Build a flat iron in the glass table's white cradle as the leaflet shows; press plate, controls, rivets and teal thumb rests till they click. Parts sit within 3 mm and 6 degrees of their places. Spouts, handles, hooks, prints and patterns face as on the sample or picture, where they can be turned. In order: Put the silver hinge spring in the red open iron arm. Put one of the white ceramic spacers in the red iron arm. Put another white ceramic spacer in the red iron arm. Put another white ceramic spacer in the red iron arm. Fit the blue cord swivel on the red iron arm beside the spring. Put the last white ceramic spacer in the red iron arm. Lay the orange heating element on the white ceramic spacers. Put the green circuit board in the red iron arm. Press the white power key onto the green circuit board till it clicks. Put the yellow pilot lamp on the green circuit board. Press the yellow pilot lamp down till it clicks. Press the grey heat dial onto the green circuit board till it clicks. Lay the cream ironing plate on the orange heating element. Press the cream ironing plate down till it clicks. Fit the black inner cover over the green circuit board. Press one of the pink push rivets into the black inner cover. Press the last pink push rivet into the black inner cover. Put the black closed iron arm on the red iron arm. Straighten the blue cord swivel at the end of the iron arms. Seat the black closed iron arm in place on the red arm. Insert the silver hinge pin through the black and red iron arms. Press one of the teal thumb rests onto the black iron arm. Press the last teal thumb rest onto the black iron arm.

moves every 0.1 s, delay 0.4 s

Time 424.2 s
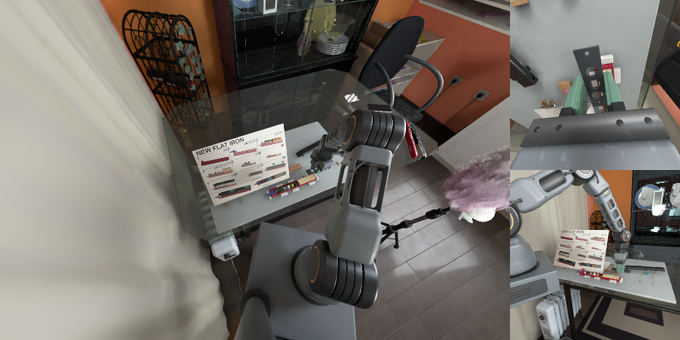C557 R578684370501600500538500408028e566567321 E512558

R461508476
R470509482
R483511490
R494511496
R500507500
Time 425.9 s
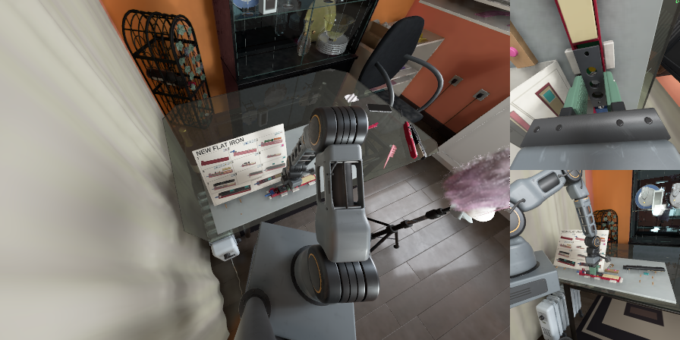C557 R545693352500600499538499408028e546564322 E512558

hold
R500502500500500500510
R500502500500500500504
hold
hold
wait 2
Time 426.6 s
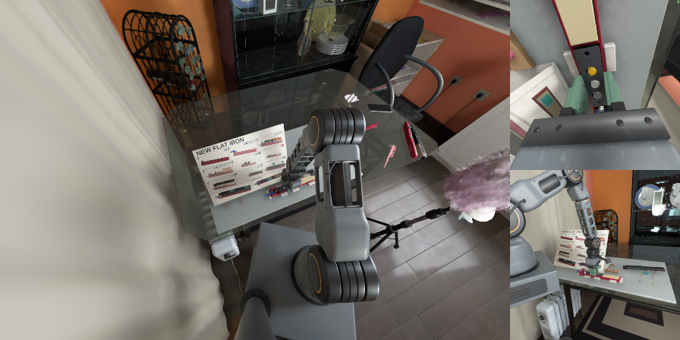C557 R545695352500600500538500408028e545565323 E512558

hold
hold
R500500500500500500496
hold
hold
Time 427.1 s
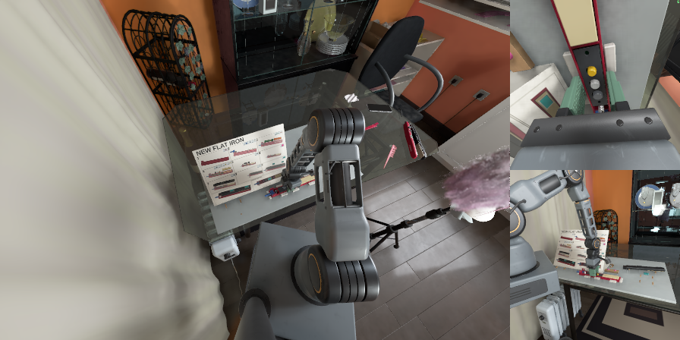C557 R545695352500600500538500408035e545565323 E512558

R500495500
R501489501
R508482503500499501500
R518478505499499503525
R534478510499498504500
R546481516498497506500
R545485527496497508500
R531489537495497509500
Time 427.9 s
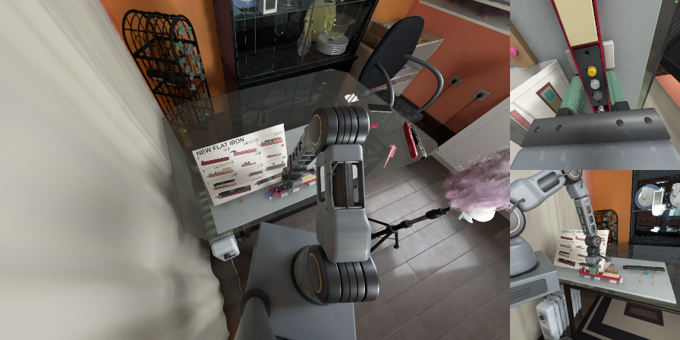C557 R546691352499600499539499408035e547562321 E512558

R506496544496496508500
R488503546496496508500
R482507540497497506500
R485509531498499504500
R491510517
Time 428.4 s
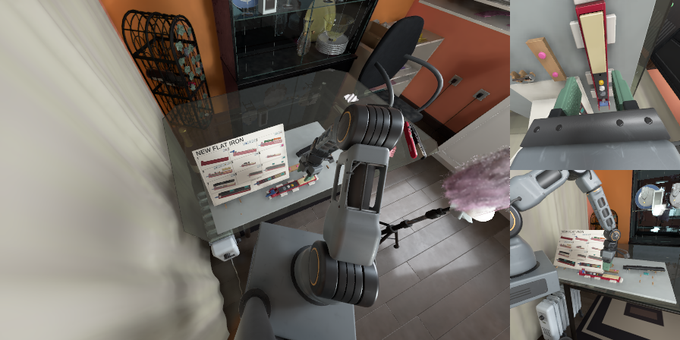C557 R564681364485599493543500410053e561563320 E512558

R497511505500500501500
R500507500
hold
hold
hold
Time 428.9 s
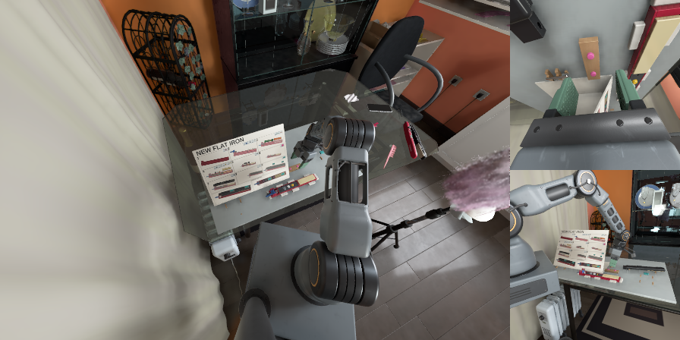C557 R558685382476596486547499412060e560578328 E512558

R500504500500500500464
R500509500
R500514500
R500516500
R500514500
R500510500
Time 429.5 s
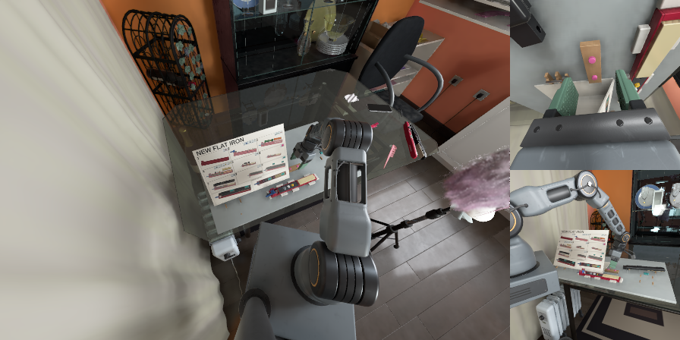C557 R558687382476596487547499412060e560580329 E512558

R500505500
hold
R500500500
R500500500500500500476
hold
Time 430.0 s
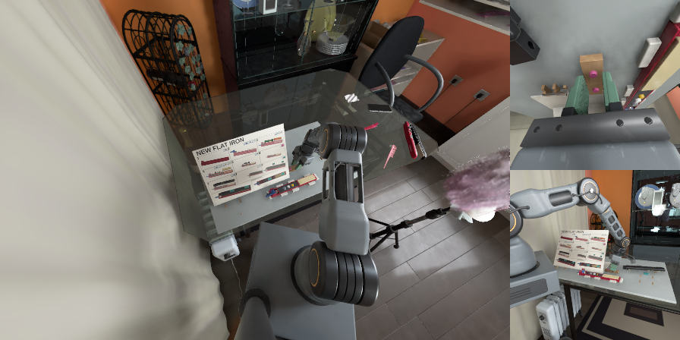C557 R558694382476596486547499412024e560585331 E512558

hold
hold
hold
hold
hold
hold
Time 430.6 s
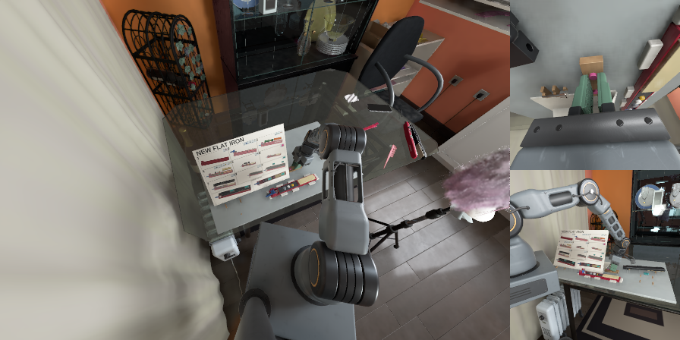C557 R558695382476596487547499412010e560586331 E512558

R500495500
R499489498
R498482491
R496479482500501500500
R493479468500502500500
R488482455500503500500
R480488450500503500500
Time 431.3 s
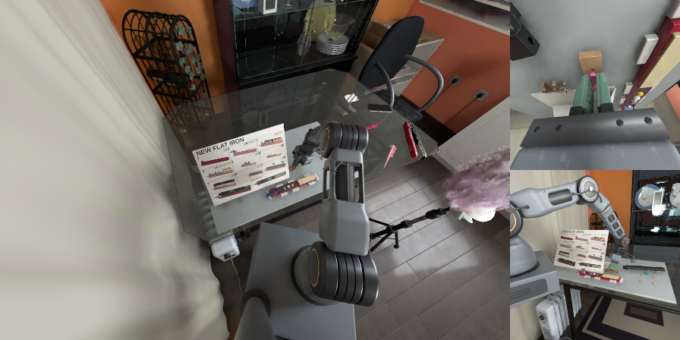C557 R558692381476596487547499412009e560584330 E512558

R472494452499503500500
R464502460499504500500
R459509468500503501500
R462513475500502501500
R470514482500502500500
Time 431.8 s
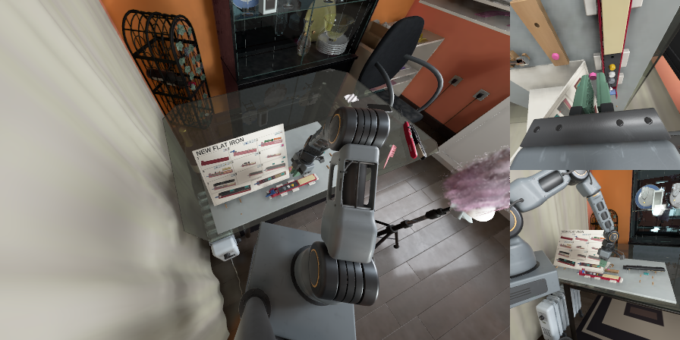C557 R551683361476596489543500410009e557565322 E512558

R484513491
R495512497
R500507500
hold
hold
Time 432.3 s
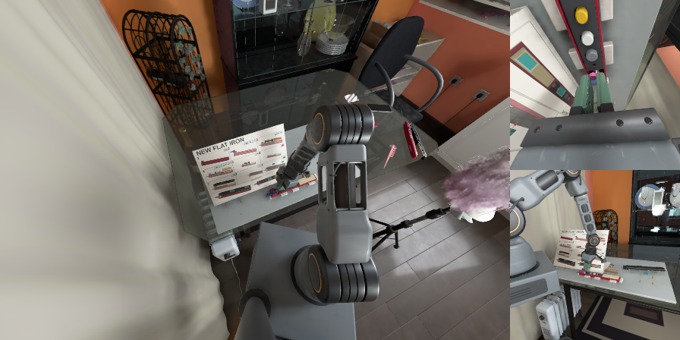C557 R533688347475596489538500408009e546561320 E512558

R500502500
R500504500
R500505500
R500504500
R500504500
R500504500
